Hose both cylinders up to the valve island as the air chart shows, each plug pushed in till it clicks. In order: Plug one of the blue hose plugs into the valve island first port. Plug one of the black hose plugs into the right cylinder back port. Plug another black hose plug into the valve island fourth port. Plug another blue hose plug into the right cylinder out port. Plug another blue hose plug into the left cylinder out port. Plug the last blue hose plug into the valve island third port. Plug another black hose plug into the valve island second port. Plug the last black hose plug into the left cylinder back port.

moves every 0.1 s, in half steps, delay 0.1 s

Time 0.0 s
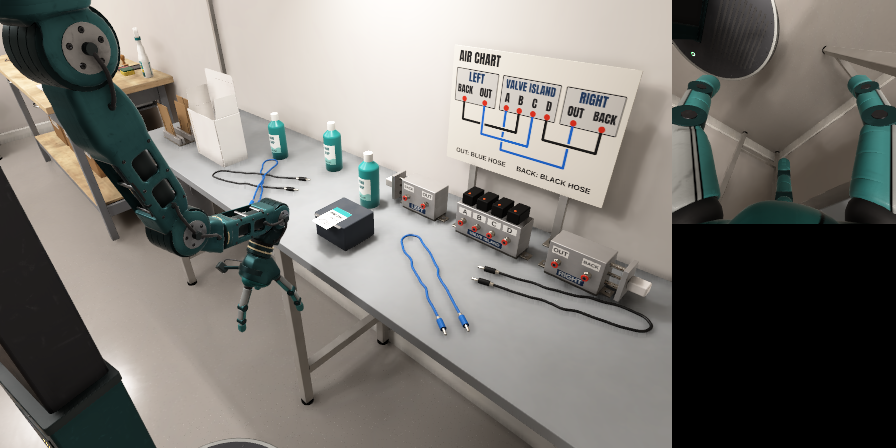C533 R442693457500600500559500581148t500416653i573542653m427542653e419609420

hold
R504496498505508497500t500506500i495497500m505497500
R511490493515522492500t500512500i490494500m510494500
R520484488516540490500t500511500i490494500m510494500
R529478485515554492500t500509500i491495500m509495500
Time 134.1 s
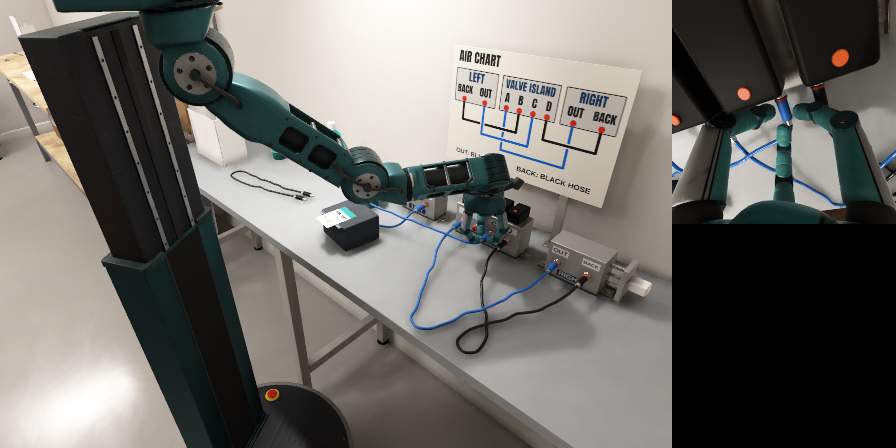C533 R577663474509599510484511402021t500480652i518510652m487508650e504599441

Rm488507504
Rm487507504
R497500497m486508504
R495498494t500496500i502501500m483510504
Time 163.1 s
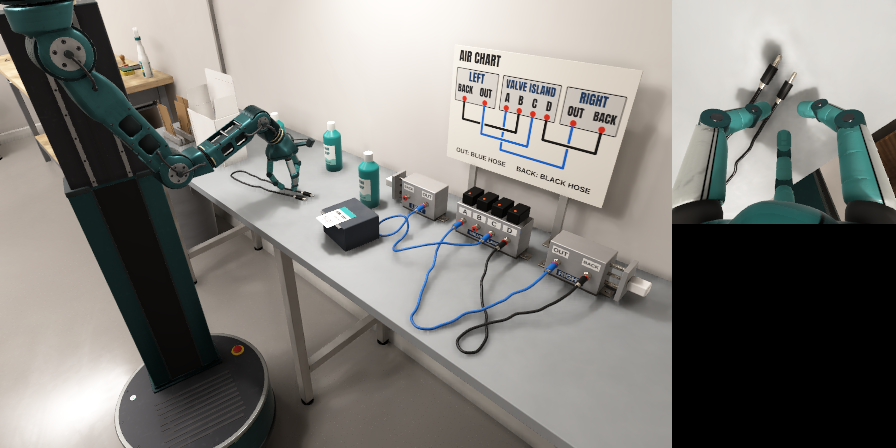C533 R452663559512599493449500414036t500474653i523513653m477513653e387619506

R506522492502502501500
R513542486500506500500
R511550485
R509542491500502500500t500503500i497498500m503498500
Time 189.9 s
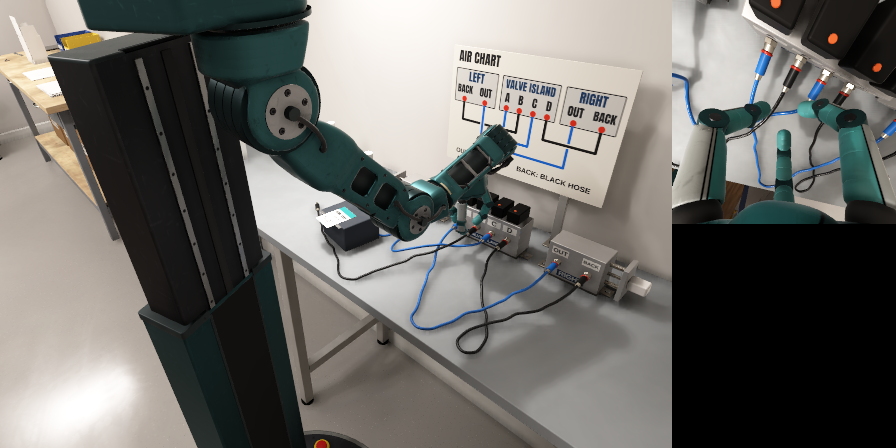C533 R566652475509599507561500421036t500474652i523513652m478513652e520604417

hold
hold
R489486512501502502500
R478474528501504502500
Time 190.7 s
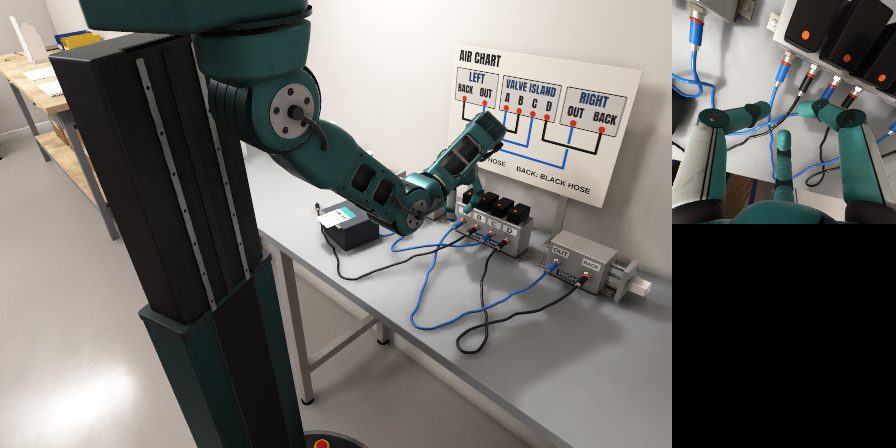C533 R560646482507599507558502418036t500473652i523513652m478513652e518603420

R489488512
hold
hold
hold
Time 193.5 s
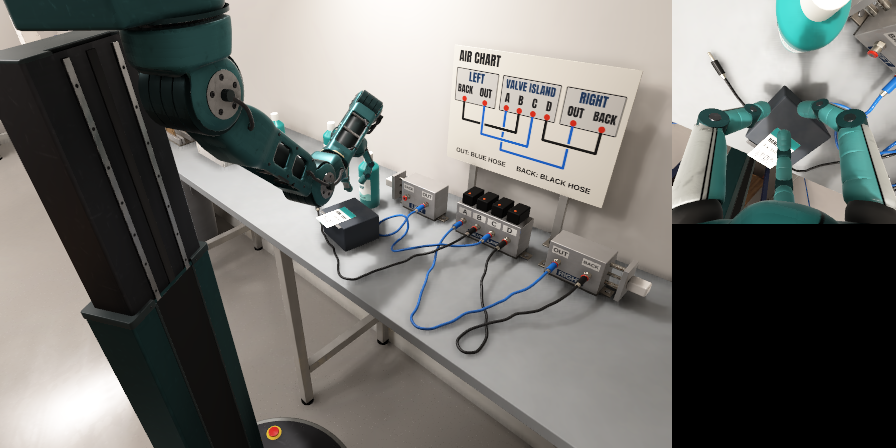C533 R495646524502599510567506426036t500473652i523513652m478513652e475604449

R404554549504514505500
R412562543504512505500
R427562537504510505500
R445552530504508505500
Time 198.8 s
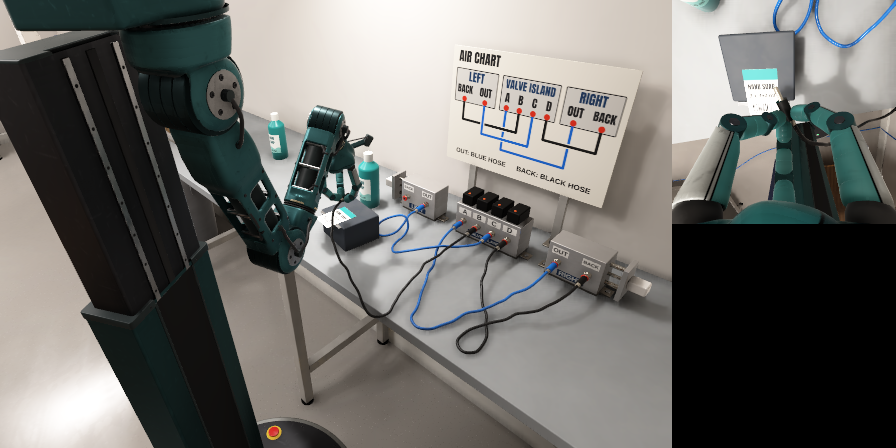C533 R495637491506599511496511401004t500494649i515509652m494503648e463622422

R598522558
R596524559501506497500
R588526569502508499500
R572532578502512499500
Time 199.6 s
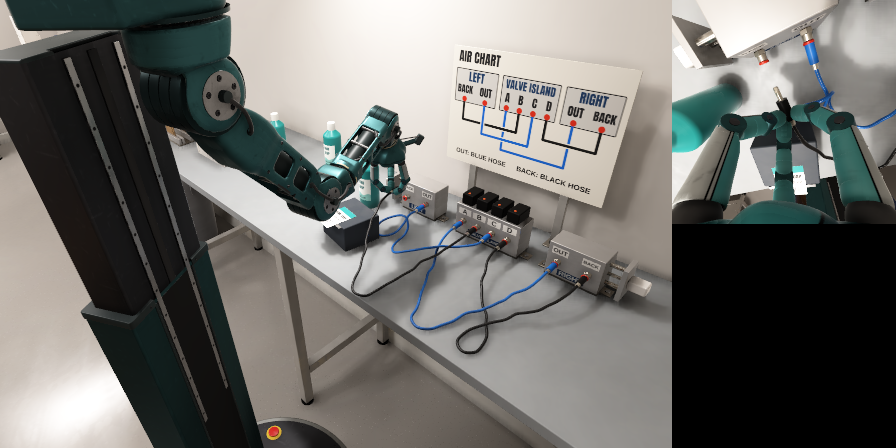C533 R526650518508599509481511402004t500494649i515509652m494503648e480607442

R508558514
R511542511
R508524508
hold
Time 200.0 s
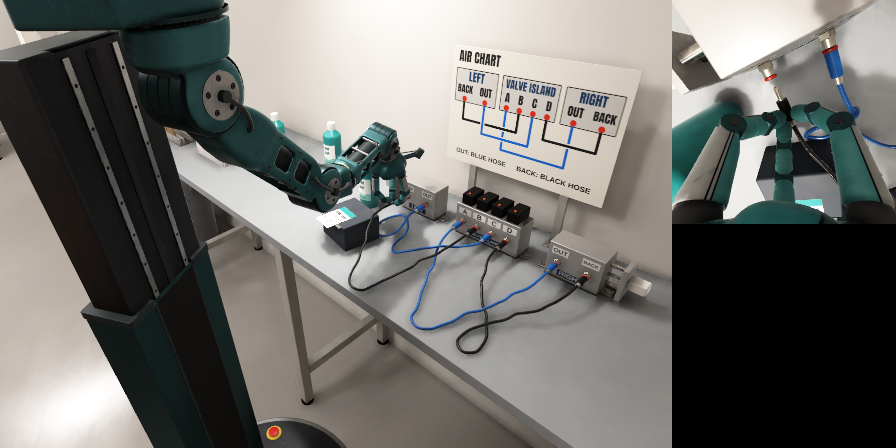C533 R528662522509599510478512403004t500494649i515509652m494503648e481605445

hold
hold
R501500502502500499500
R502502504502498499500
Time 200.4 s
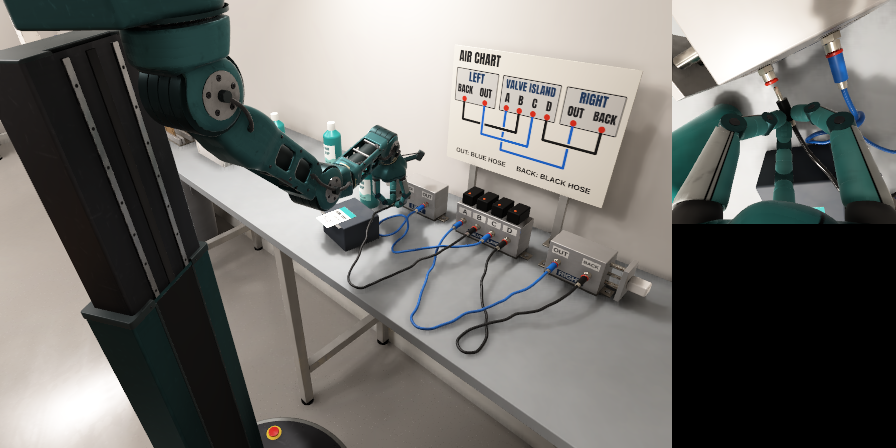C533 R528663523510599510478512403004t500494649i515509652m494503648e481605445

R502502506
R505500507
R508500508
R509500507
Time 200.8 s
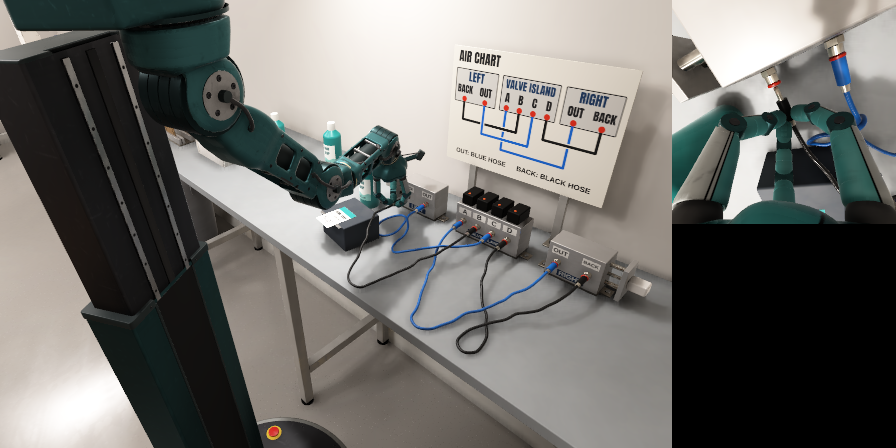C533 R528663524510599511479513403004t500494649i515509652m494503648e482604446

R507498506
hold
hold
R508500508
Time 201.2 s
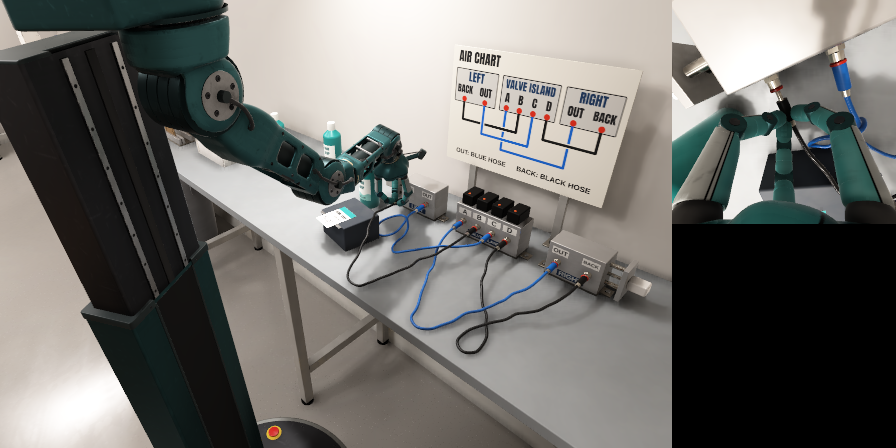C533 R529663524510599511479513403004t500494649i515509652m494503648e483602447

R511500511501500497500
R517498515
R520498517503500497500
R522496517t500523483
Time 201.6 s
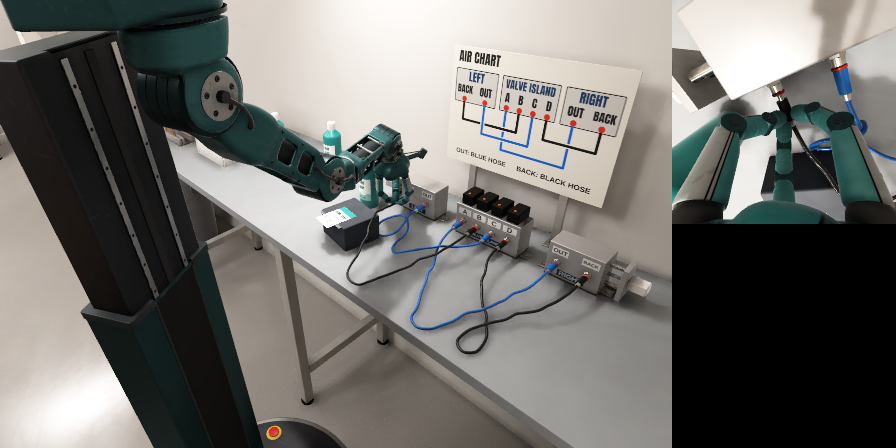C533 R530663525510599511479513403004t500494648i515509652m494503648e484600448

R525494518505500496500
R526494520
R523494519
R521492515
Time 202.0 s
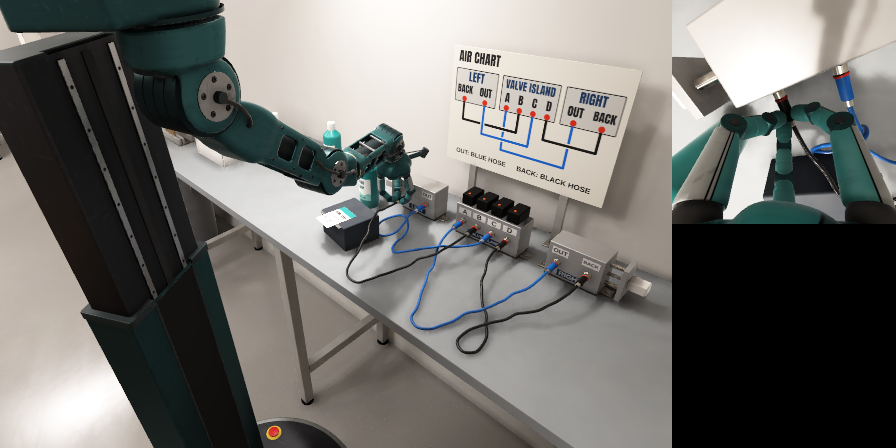C533 R532663526510599511479513403004t500494648i515509652m494504648e485598450

R520494516
R514496512503500497500
R507498506501500497500
R500500500500500500500
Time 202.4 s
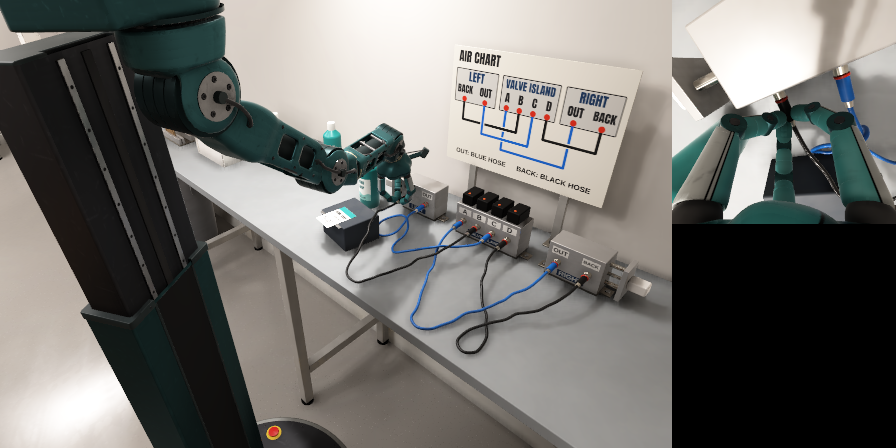C533 R532663526510599511479513403004t500494648i515509652m494503648e485599450

R497500497498500501500
R494500496
hold
hold
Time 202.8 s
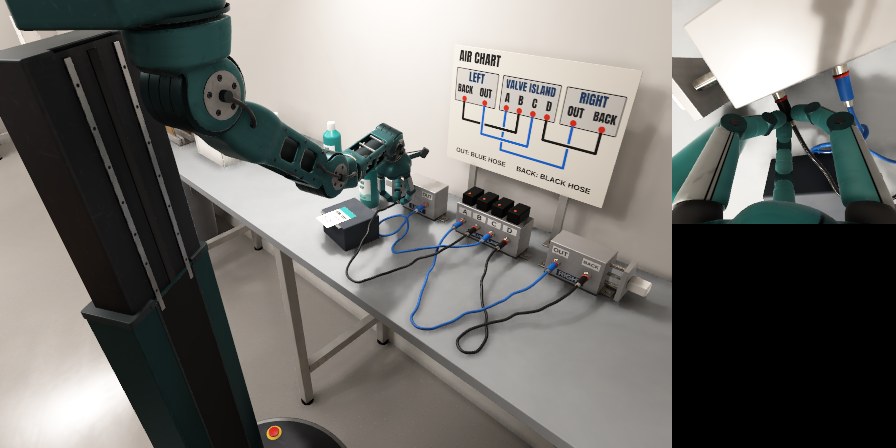C533 R532663526510599511479513403004t500494649i515509652m494503648e484600449

Ri462478468m528484473
Rt500515490i469482478m520488483
Rt500499499i487492493m503498497
Rt500487503i501501500m490506503
Rt500486504i503502501m487507504
Rt500486504m486508505
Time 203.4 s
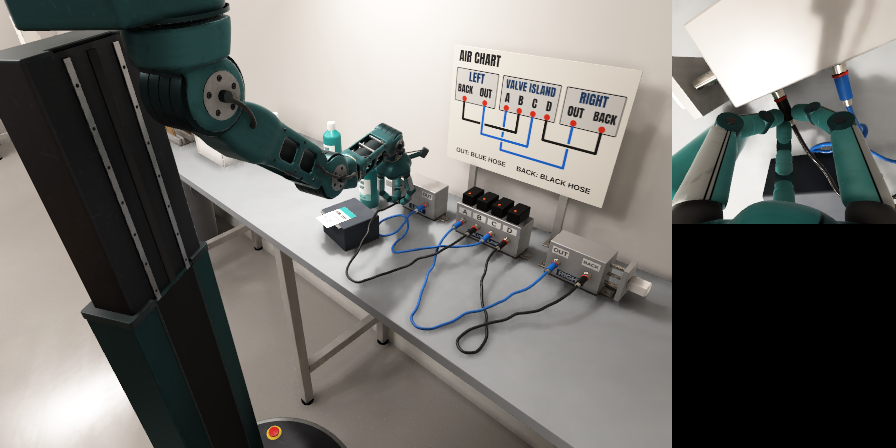C533 R531663526510599511479513403012t500487650i517510652m491505649e484600449

Rt500494502i502501500
Rt500499500m498501501
hold
Rm502499499
hold
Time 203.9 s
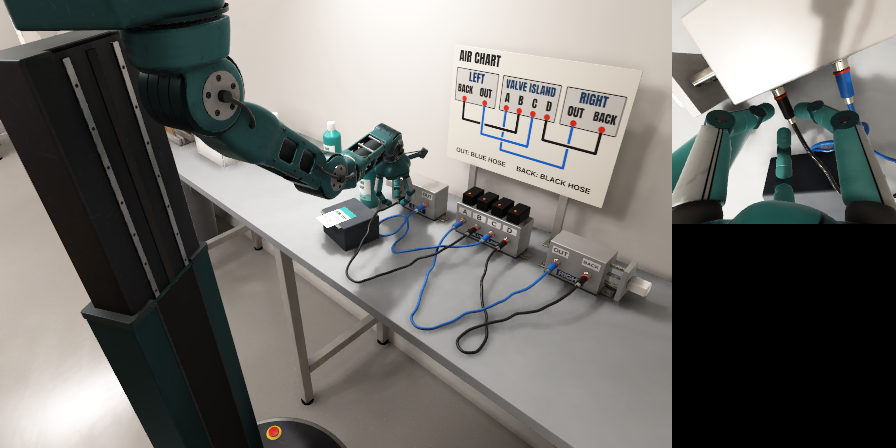C533 R531663526510599511479513403027t500479652i519511652m481511653e484600449

R500498500i499499500
R499494498t500497500i502501500m497502500
R492480492t500495500i504502500m495503500
R483464485
R475450478
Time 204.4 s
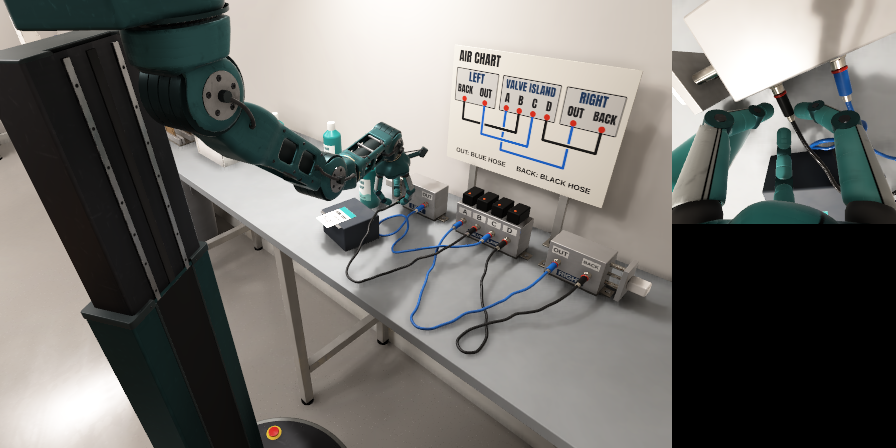C533 R530661525510599511479513403030t500476652i520512652m480512652e483601448

R471448473
R479466481
hold
hold
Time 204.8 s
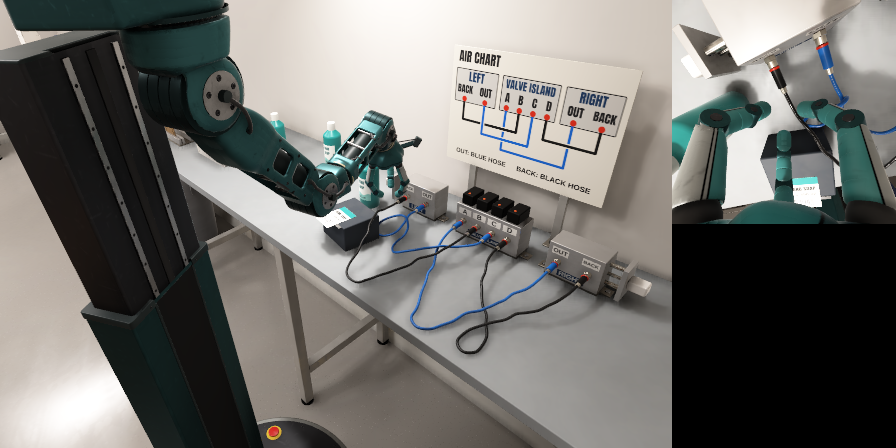C533 R525652521510599511479513403036t500474652i523513653m477513652e479607443

hold
hold
hold
R500492485498498490500t500494500i505503500m495503500
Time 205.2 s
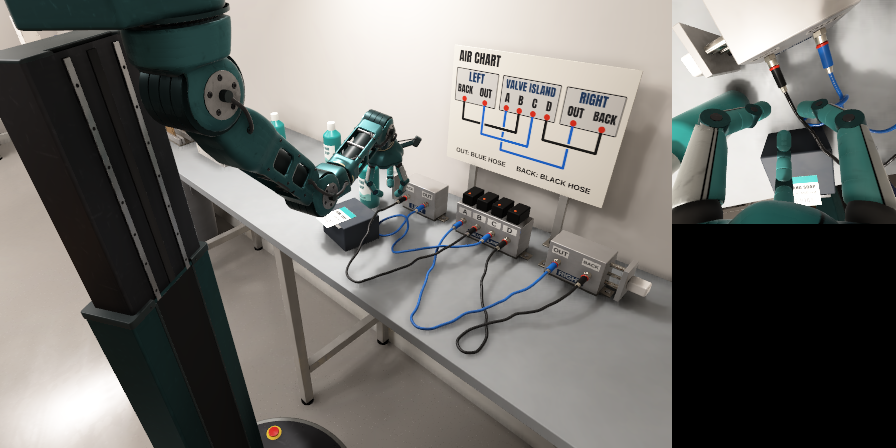C533 R525652521510599511479513403036t500474652i523513653m477513652e479607443

R499484468494498476500t500488500i510506500m490506500
R499478451493498464500t500484500i514508500m486508500
R496474439492498456500
R497470430492498449500
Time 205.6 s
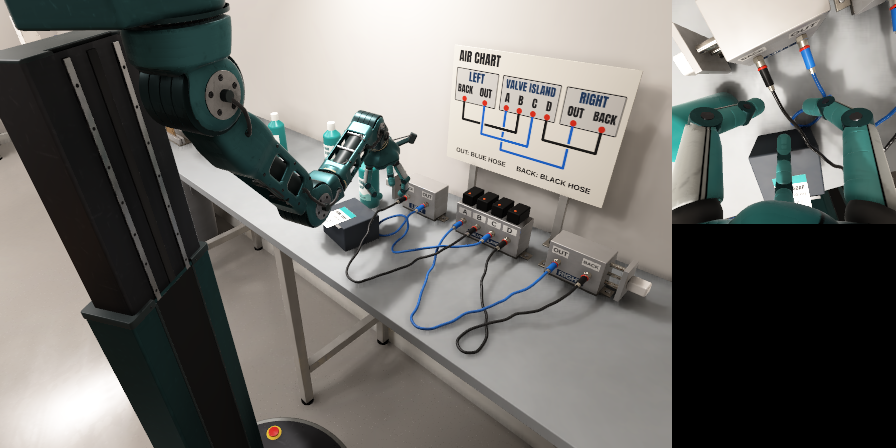C533 R526648513529596508482513402061t500461652i533519653m467519653e471614436

R498468427492498445500
R499470431494500448500
R500474439494500455500
R502482454494500466500
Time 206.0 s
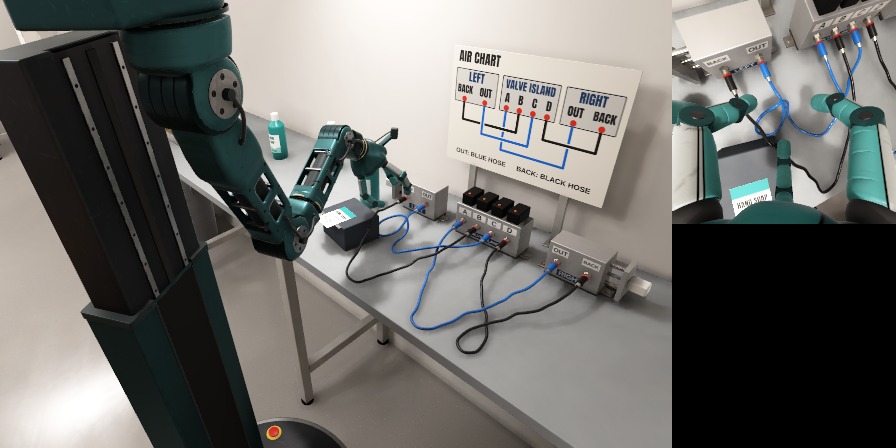C533 R526642500558581504488514402070t500457652i537522653m462522652e463621425

R500488470496500476500
R500494485499500487500
R500498496
hold
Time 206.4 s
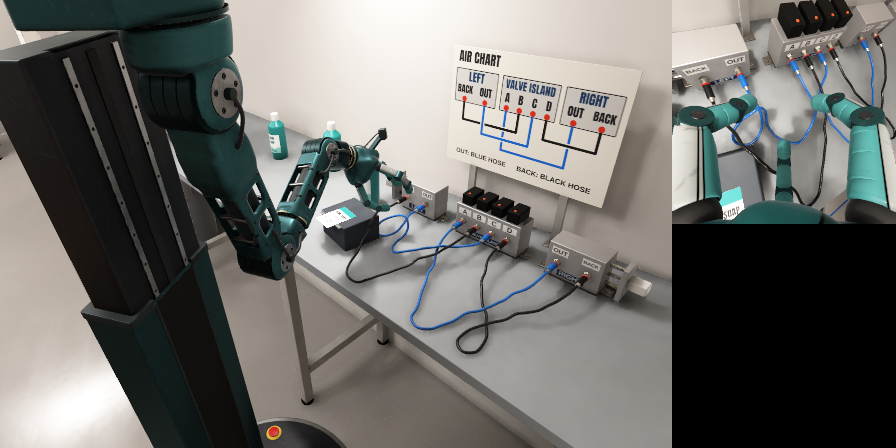C533 R526639493572569503491514401070t500457652i537522653m462522652e458624417

hold
hold
hold
hold
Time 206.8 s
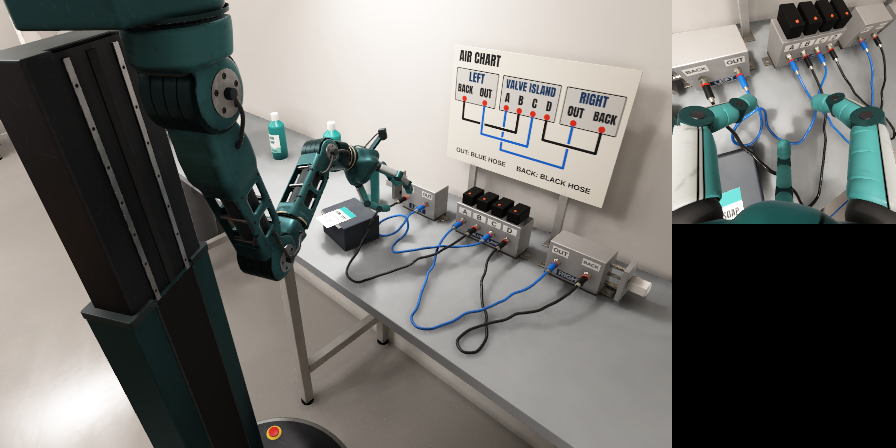C533 R527639493572569503491514401070t500457652i537522653m462522652e458624417

hold
hold
hold
hold
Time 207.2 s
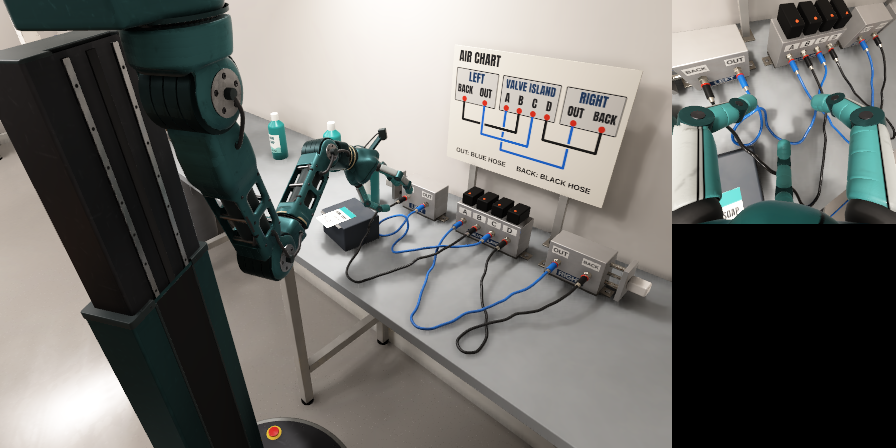C533 R526639493572569503491514401070t500457652i537522653m462522652e458624417

done
